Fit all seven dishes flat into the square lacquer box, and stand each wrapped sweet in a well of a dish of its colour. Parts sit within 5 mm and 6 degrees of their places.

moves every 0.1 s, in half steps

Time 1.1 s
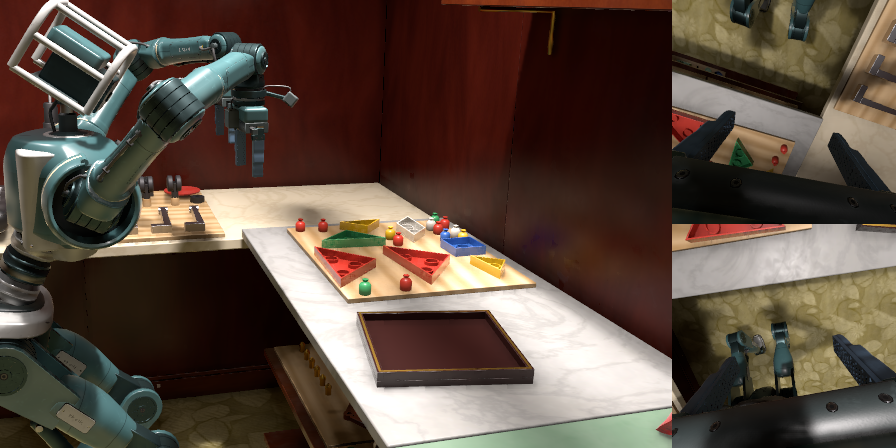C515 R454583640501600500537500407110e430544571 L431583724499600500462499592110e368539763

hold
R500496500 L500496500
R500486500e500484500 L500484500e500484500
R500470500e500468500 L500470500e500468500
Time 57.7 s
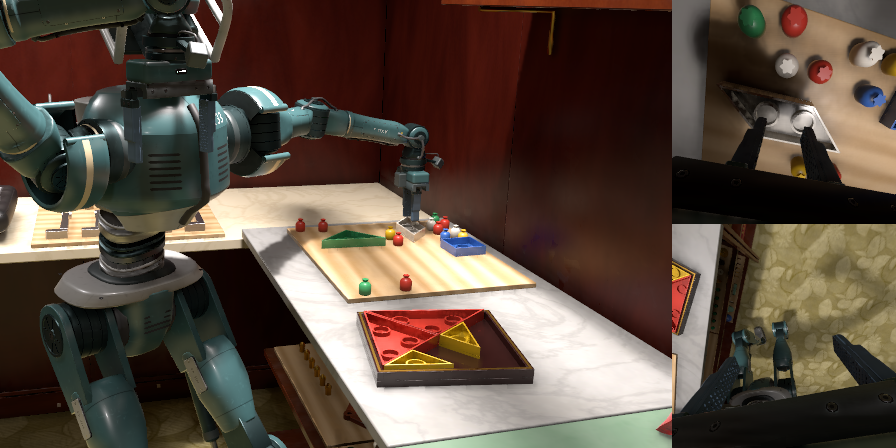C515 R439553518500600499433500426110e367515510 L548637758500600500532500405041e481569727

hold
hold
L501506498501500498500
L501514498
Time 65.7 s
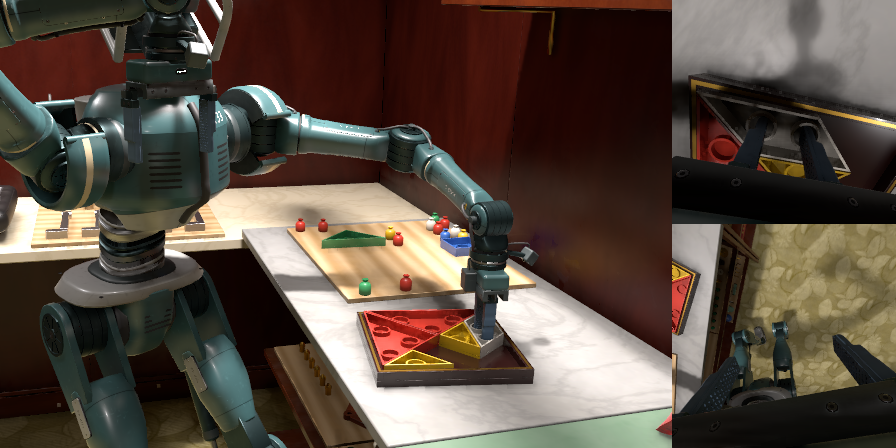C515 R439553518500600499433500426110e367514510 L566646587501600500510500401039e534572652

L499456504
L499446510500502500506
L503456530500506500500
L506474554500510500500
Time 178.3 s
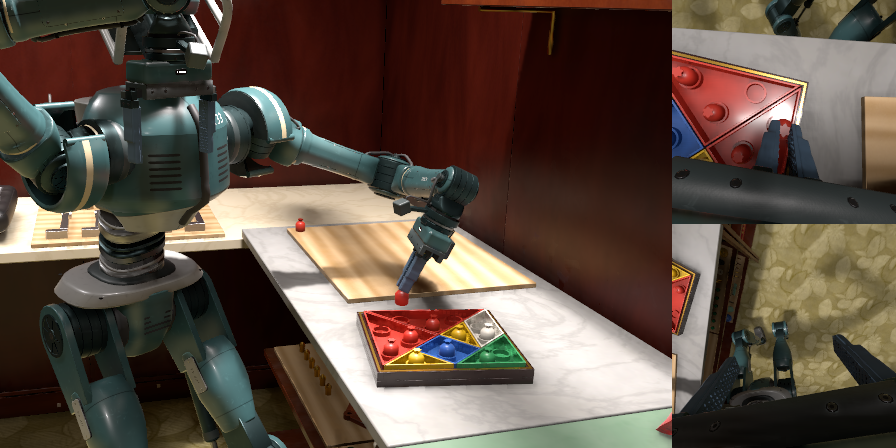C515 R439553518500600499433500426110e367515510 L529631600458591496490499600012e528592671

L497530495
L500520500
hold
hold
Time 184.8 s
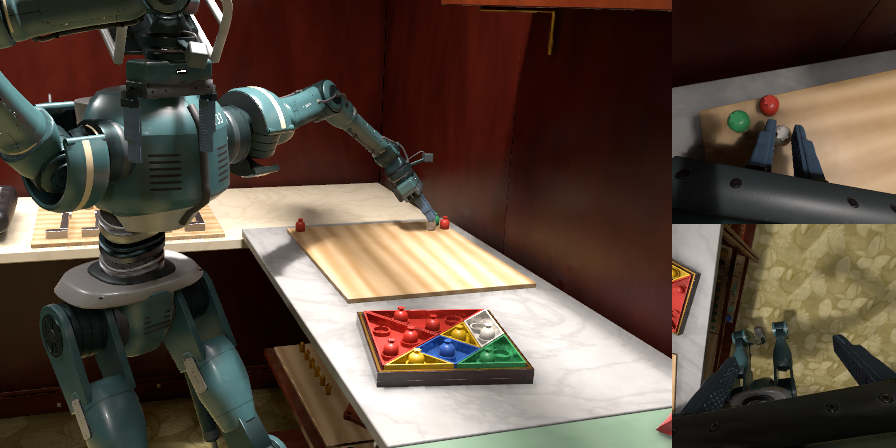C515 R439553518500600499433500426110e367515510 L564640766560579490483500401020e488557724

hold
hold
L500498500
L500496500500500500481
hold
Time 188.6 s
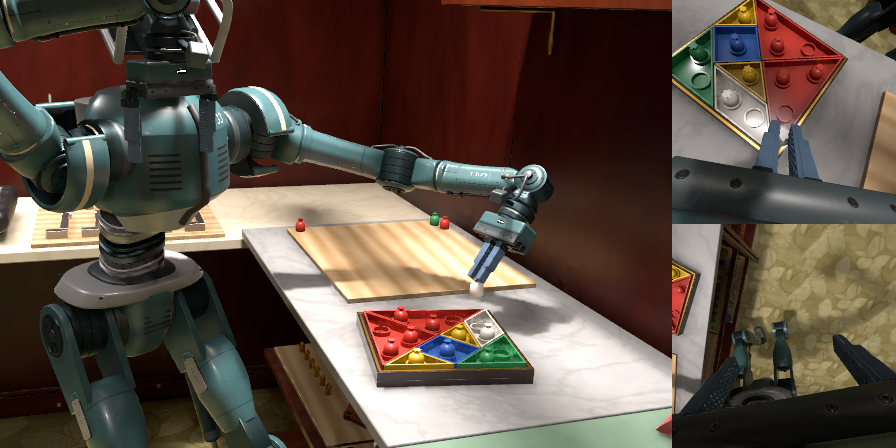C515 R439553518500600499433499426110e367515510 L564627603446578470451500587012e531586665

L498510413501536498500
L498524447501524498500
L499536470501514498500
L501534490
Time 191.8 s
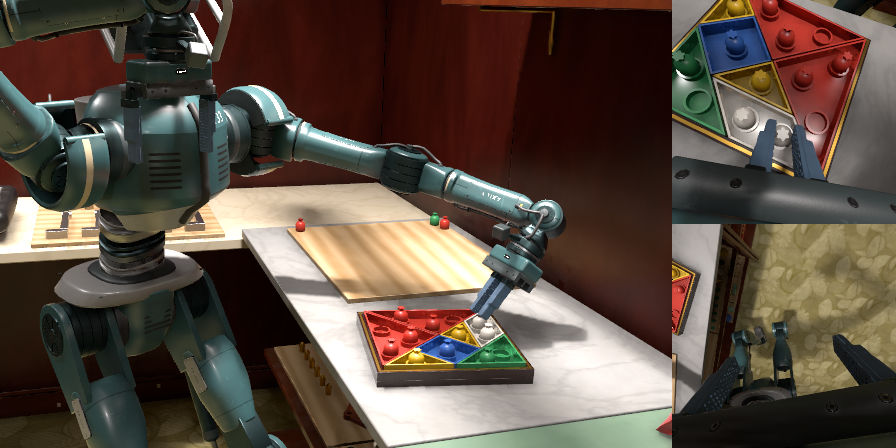C515 R439553518500600499433500426110e367515510 L564639593442579479466500594020e532581640

L501500498
Le504482495
hold
Le504482495
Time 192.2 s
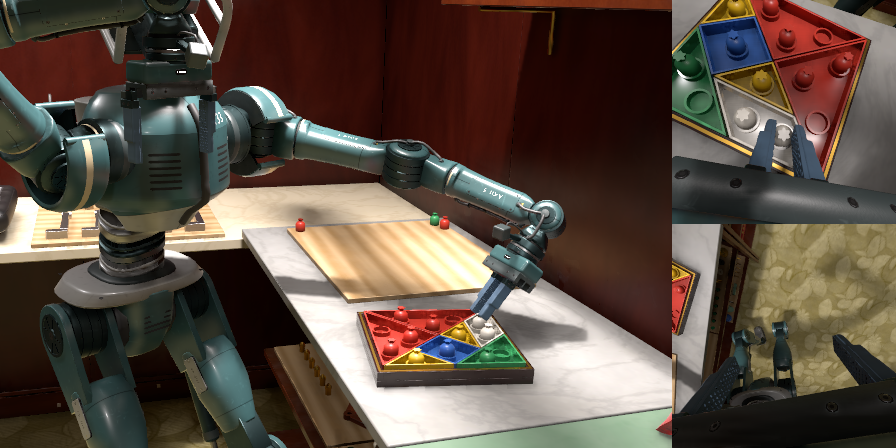C515 R439553518500600499433500426110e367515510 L564639592442579479465500594020e532578640

hold
Le502486492
L500500500
hold
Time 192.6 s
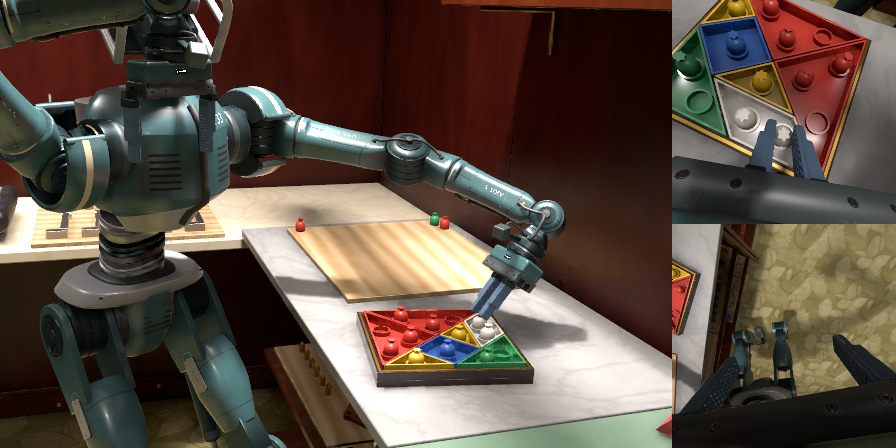C515 R439553518500600499433500426110e367515510 L564639592442579479465500594020e533575638

hold
L499490502e504486501
L499480502
L501474511500492500500
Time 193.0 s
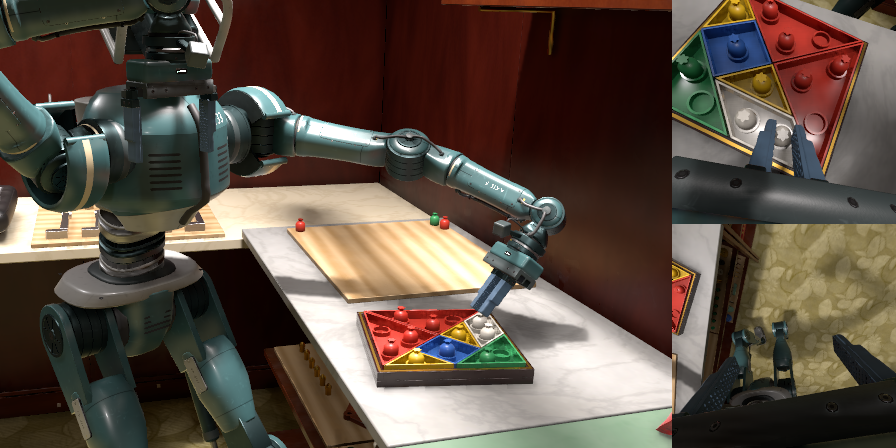C515 R439553518500600499433500426110e367515510 L564637593442579479465500594020e533572639

L498476527500482500500
L496484551501468498500
L492492573501454498500
L486498592503438499500
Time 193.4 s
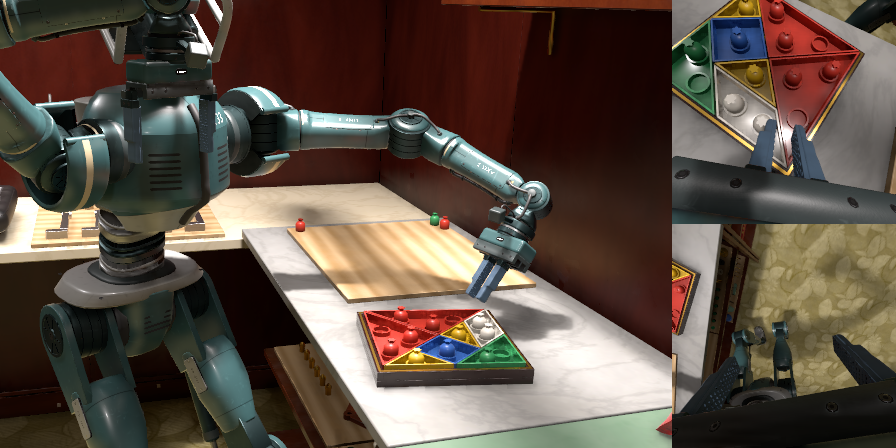C515 R439553518500600499433500426110e367515510 L563634602449580467445500584020e534564662

L483500606503428499500
L478500610502424501500
L475500614502420501500
L473500611502420501500
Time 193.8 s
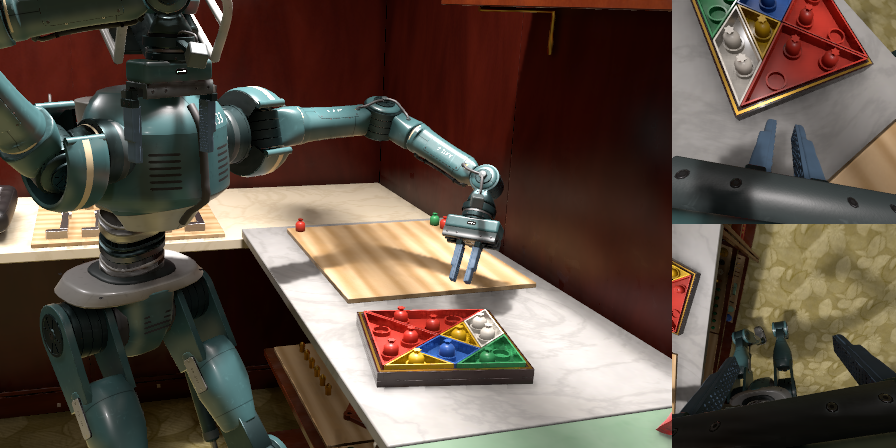C515 R439553518500600499433500426110e367515510 L559634625475581447409500542020e519564700

L471502611502418501500
L470502608502418501500
L466502609503418503500
L465502604503420503500
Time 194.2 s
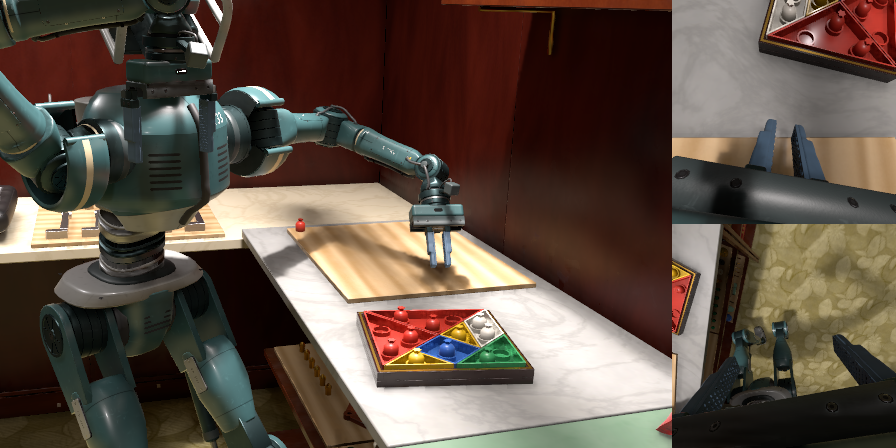C515 R439553518500600499433500426110e367515510 L552634648510582444401500483020e489573724

L466502602503420503500
L464502602503418503500e375488530
L462502601503418505500e385484518
L459502596503418505500e390488509
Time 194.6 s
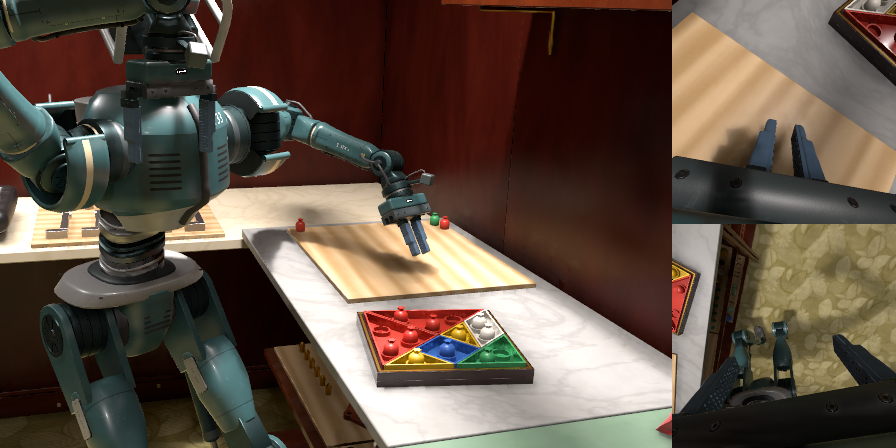C515 R439553518500600499433500426110e367515510 L545634670538584461428500431020e462570730

L457502596503418505500e407470502
L457502591501418504500e430448497
L452502592501418504500e446440491
L451502587501418504500e457448491
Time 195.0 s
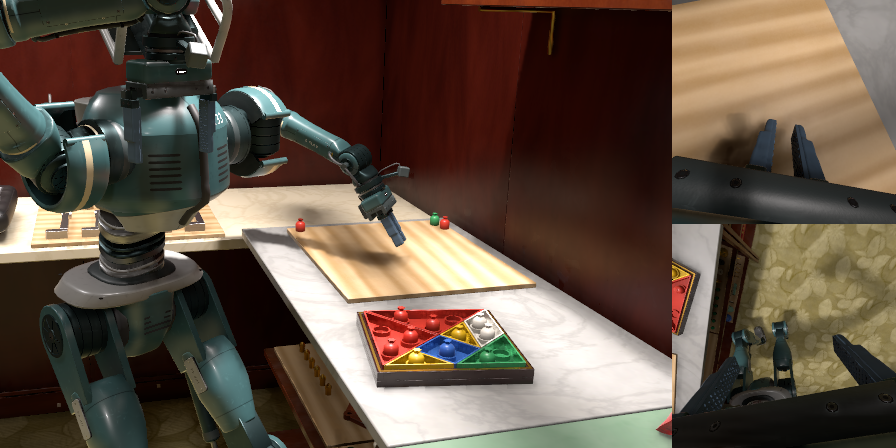C515 R439553518500600499433500426110e367515510 L535634690551585490480500402020e445561730

L450502585499418504500e478432489
L448502586499416504500e502412486
L446502584498418506500e516410484
L445502581499418504500e524426483
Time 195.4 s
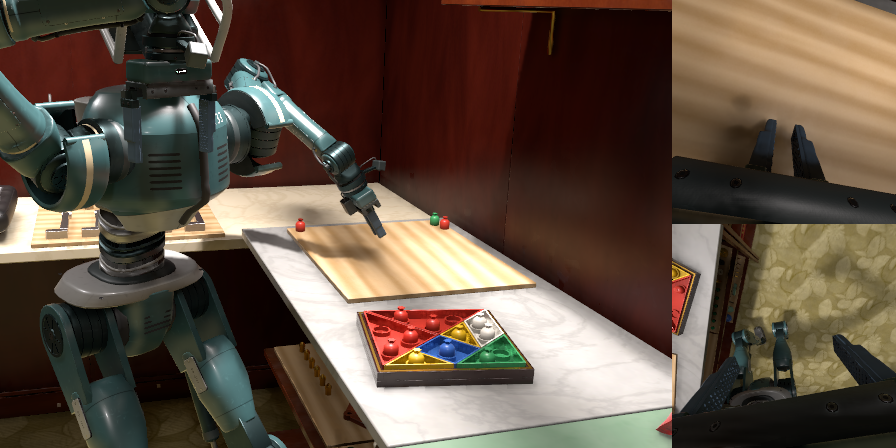C515 R439553518500600499433500426110e367515510 L524634708546587519539500408020e444545727

L444502579499416504500e521440486
L441500576497416503500e522448484
L437500574497416503500e527448481
L434502571497418503500e539440477
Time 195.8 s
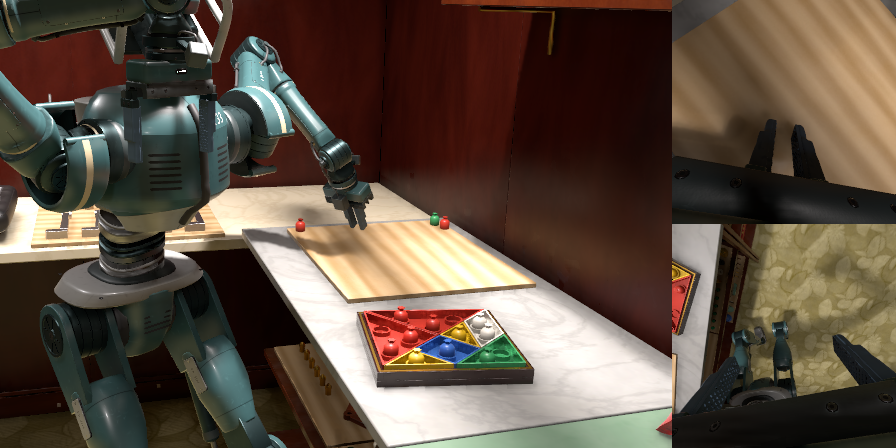C515 R439553518500600499433500426110e367515510 L511634724525588540585500447020e448532723

L434502569495418503500e554436469
L433502567496418501500e561436465
L431500566497418501500e559448466
L427500565497418501500e553462471
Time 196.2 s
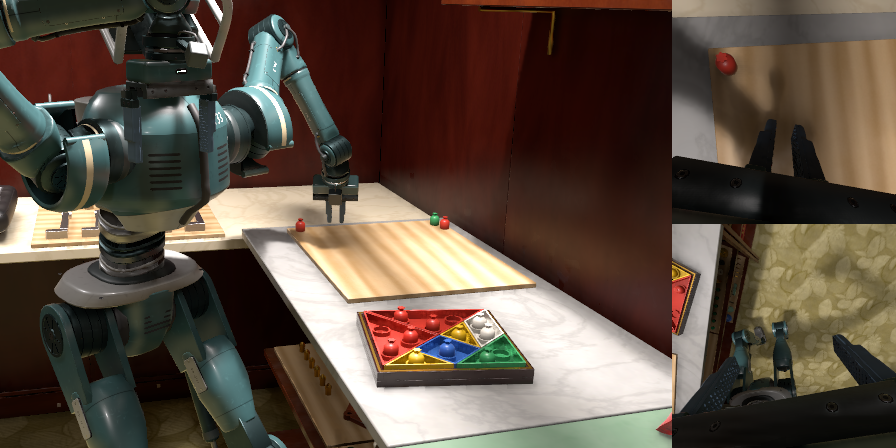C515 R439553518500600499433500426110e367515510 L496634738498589545600500504020e460520717

L426502563496418501500e560470471
L428500557496422499500e563480472
L431500552496426499500e553492483
L443500543498438499500e528504496
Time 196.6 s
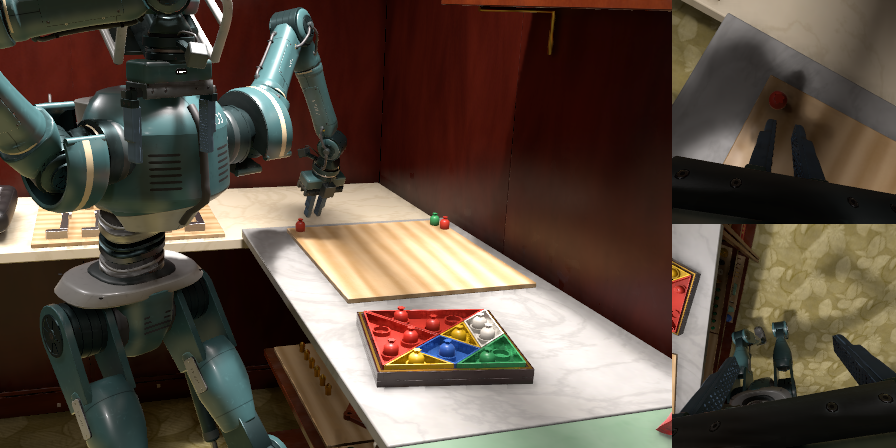C515 R439553518500600499433500426110e367515510 L481634751475590535581500558020e472516711

L454502532498454499500e511510506
L471506518498470499500e508510507
L487510508500484500500e513510504
L495510503e512508502
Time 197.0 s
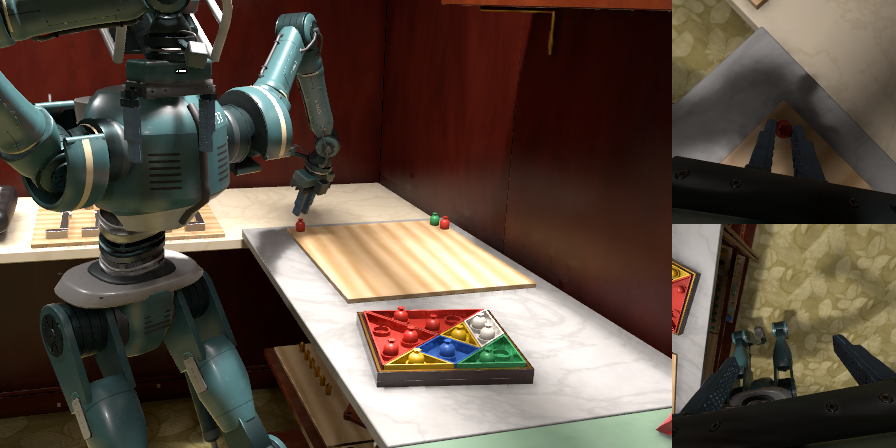C515 R439553518500600499433500426110e367515510 L474635756468591527564500577020e474518713

Le506502500
hold
hold
L504504499
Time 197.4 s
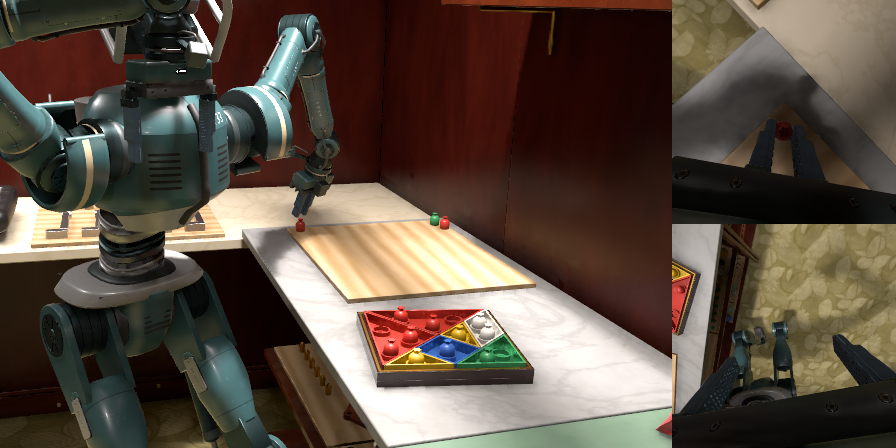C515 R439553518500600499433500426110e367515510 L474635756467590527564500577020e475518713

L506508500
L506512500
L503516499
L500516500
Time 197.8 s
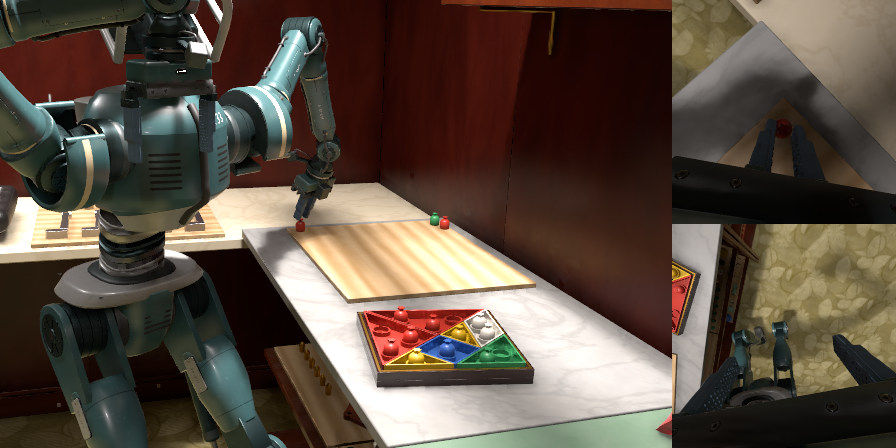C515 R439553518500600499433500426110e367515510 L475638756467590527564500577020e477520713

L500512500
hold
L500502500
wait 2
L500500500500500500481
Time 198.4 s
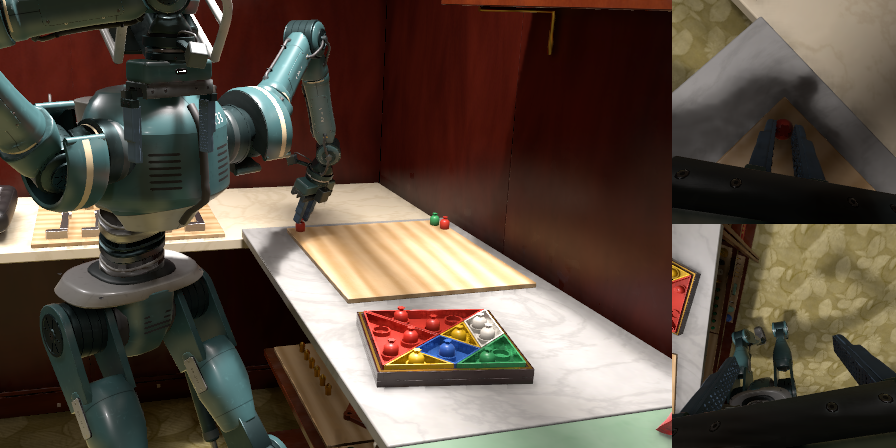C515 R439553518500600499433500426110e367515510 L475639756467590527564500577020e478521714

hold
hold
hold
hold
hold
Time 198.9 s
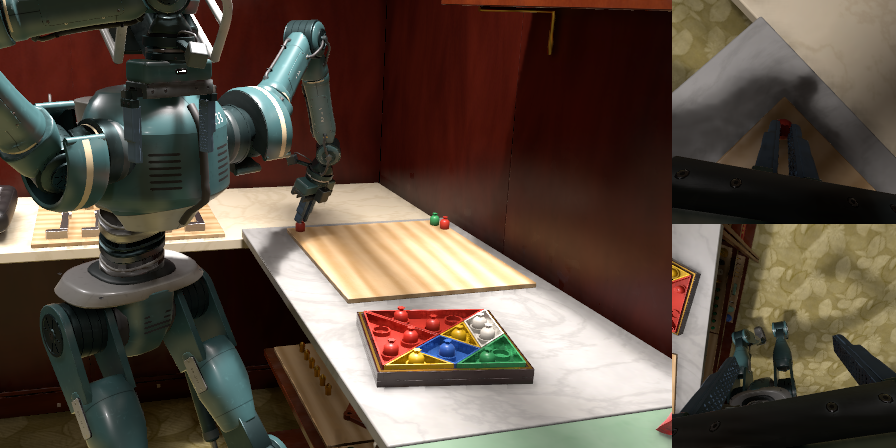C515 R439553518500600499433500426110e367515510 L475639756467590527564500577011e478521714

L500488500
L500474500
L500458500
L503448499498502499500
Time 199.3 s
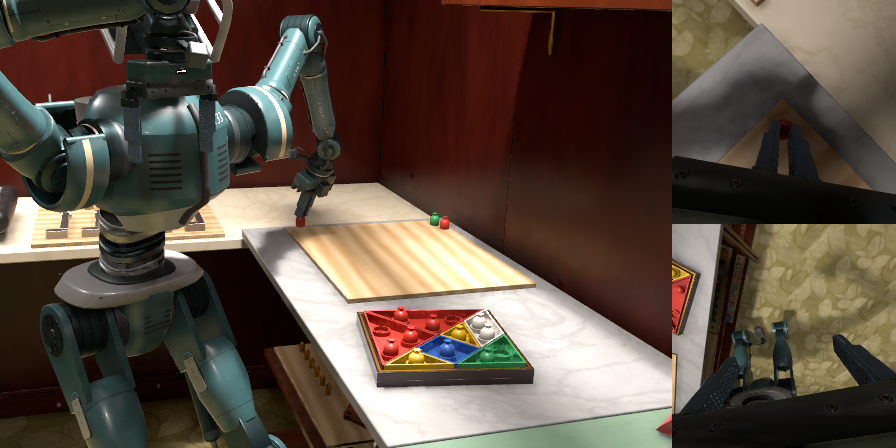C515 R439553518500600499433500426110e367515510 L475634756467590527564500577011e476518712

L513454485500508500500e495462469
L529470467500514500500e522468463
L557486440500526500500e541472456
L577496415500540500500e552474449
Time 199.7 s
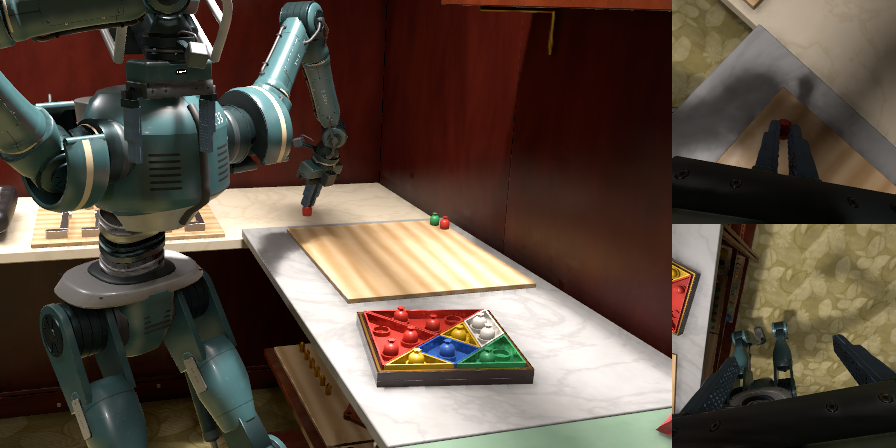C515 R439553518500600499433499426110e367515510 L481627749471591531572500569011e478511705

L592500393500552500500e564476436
L600500376498558499500e558478436
L598500369498560499500e539484449
L592500368499562497500e523492467
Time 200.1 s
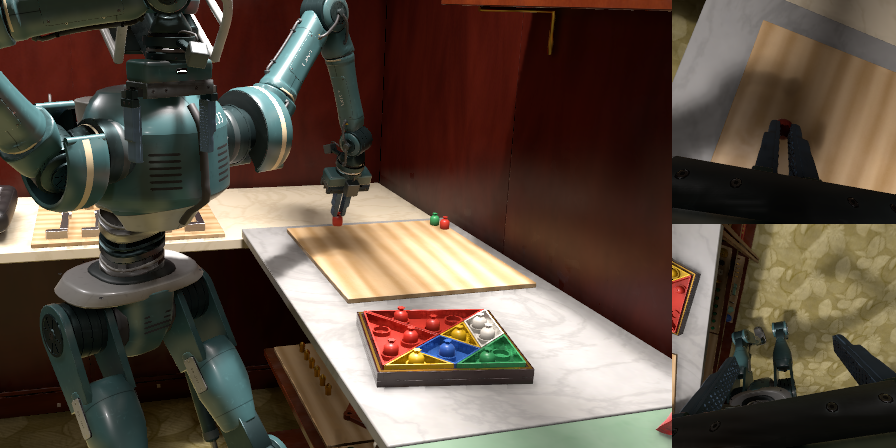C515 R439553518500600499433499426110e367515510 L502627724485590540594501535011e490506692

L584502367498562499500e503508509
L579500370500562500500e492532552
L571498374501562498500e502554568
L565498374499562497500e527554542
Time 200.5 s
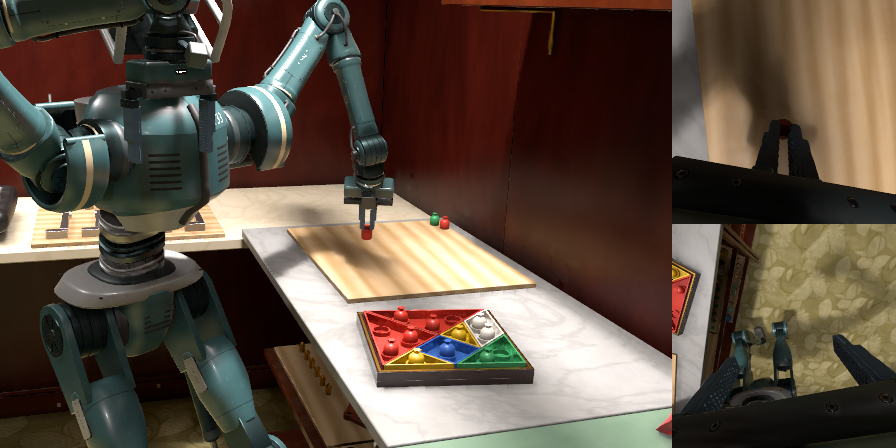C515 R439553518500600499433500426110e367515510 L518628697504590542599501489011e491512699

L557498373499560497500e551548512
L548500375500560500500e562550496
L540502374500562500500e565556493
L531502374498564499500e564562489
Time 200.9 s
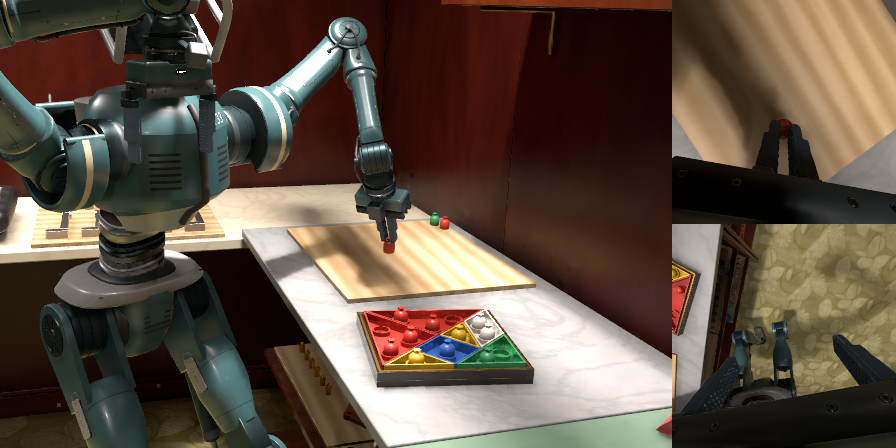C515 R439553518500600499433500426110e367515510 L529628670522590536585501447011e503523699

L522500377498562499500e563560480
L516500377498560499500e562550463
L511500378500560500500e558524436
L503500377500562500500e550496413
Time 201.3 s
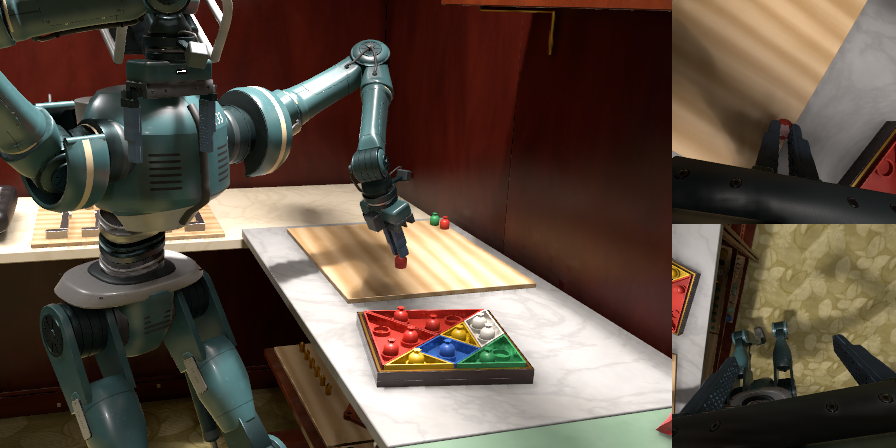C515 R439553518500600499433499426110e367515510 L533627644536590523553501415011e516532691

L493500374498564499500e540480399
L485500374498564499500
L477500373498562499500
L469500377499562502500e519502414
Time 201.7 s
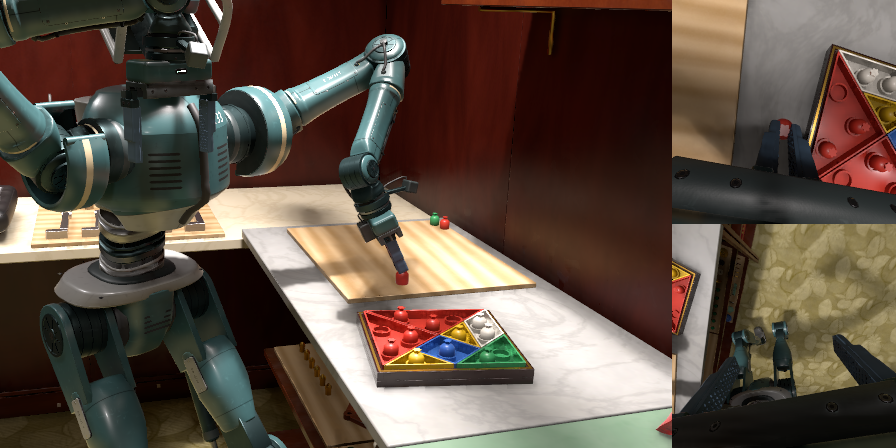C515 R439553518500600499433499426110e367515510 L530627617543590505510500401011e524528669

L462502381499562502500e518512424
L460502389499558502500e517520434
L461504404500548500500e512516437
L467512425498538499500
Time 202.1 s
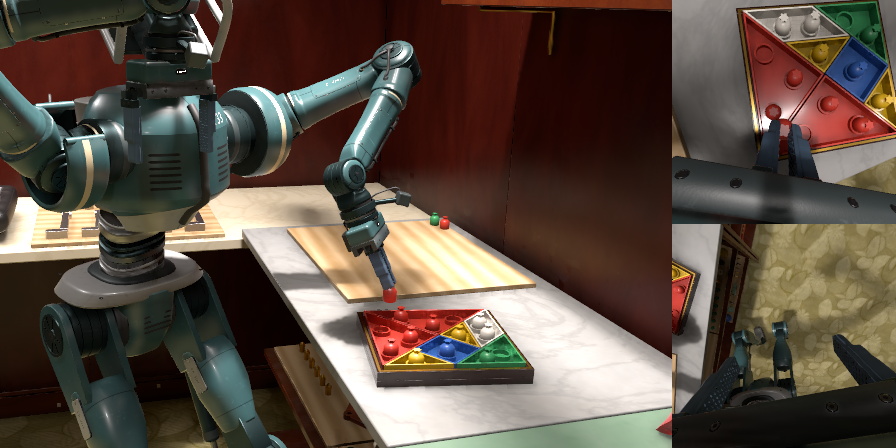C515 R439553518500600499433500426110e367515510 L522628594541591488470501405011e527531654

L476526450497526501500
L487538475499514502500e512532470
L495536490500506500500e516538488
L501526498e513534498
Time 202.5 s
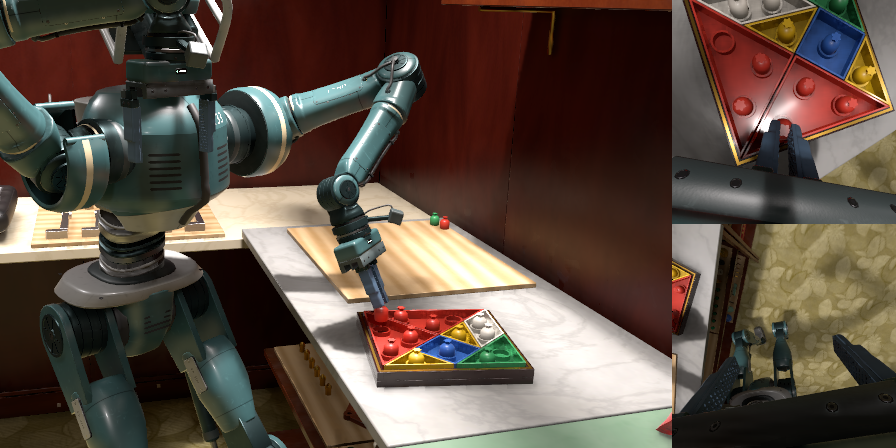C515 R439553518500600499433500426110e367515510 L519634587538591482458500409011e529537646

L500512500
L499504502
hold
hold
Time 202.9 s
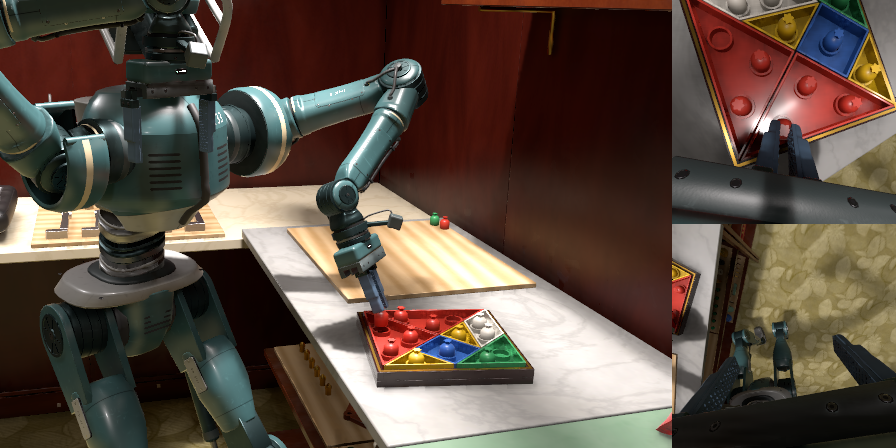C515 R439553518500600499433500426110e367515510 L519636587539591482458500409011e530539646

L503504499
L503510497
L501514498
L500514500
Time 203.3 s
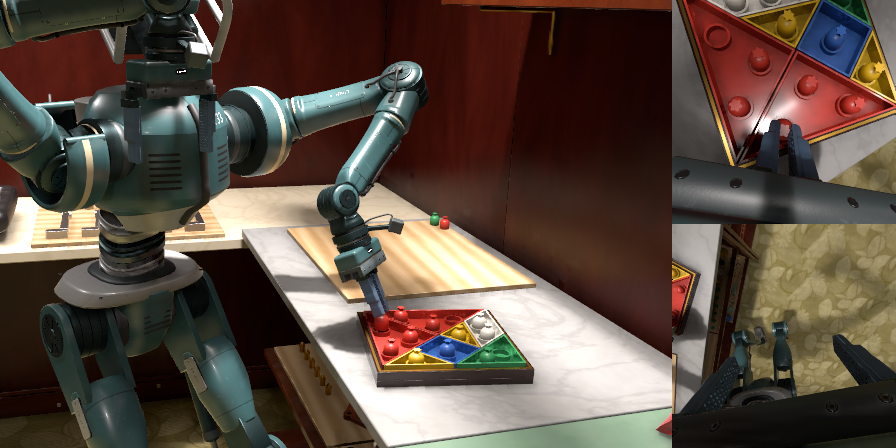C515 R439553518500600499433500426110e367515510 L519638586538591482458500409011e530540645

L500514500
L500512500
L500508500
L500504500
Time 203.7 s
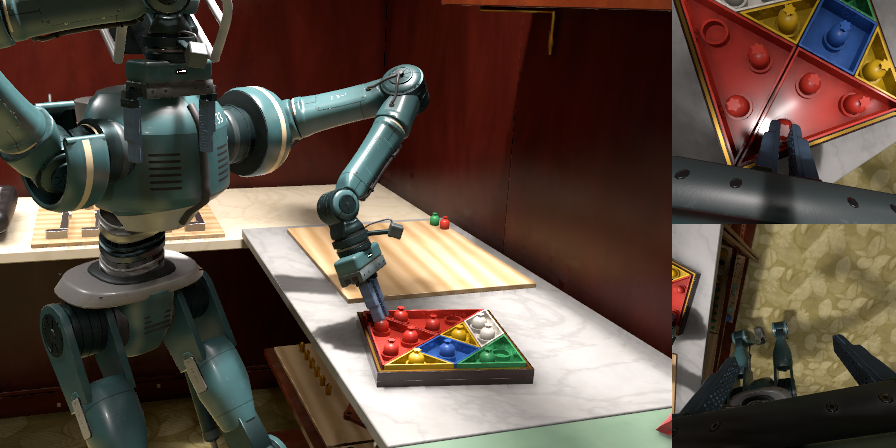C515 R439553518500600499433500426110e367515510 L519640586539590482458500409011e531542645

hold
hold
L500504500500500500510
L500504500500500500508
hold
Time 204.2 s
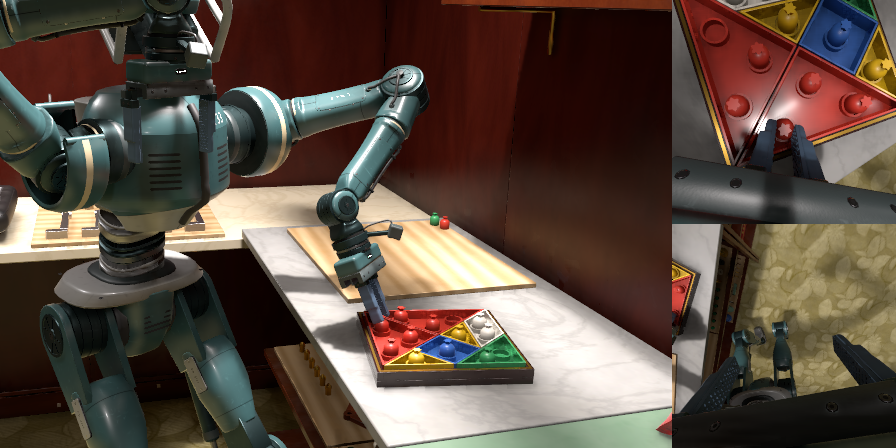C515 R439553518500600499433500426110e367515510 L519640586539590482458500409019e531542644

hold
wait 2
L500486500
L500472500
L500448500
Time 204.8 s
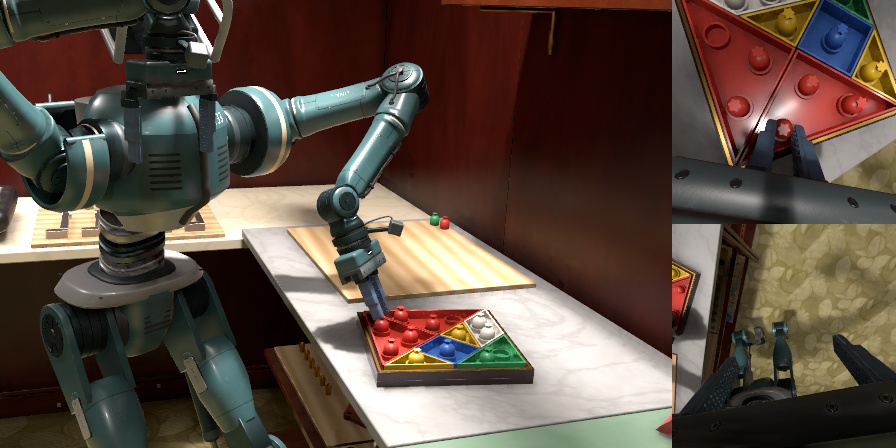C515 R439553518500600499433500426110e367515510 L519638586539590482458500409019e530540645

L500430500
L498422499
L498424499
L497442501
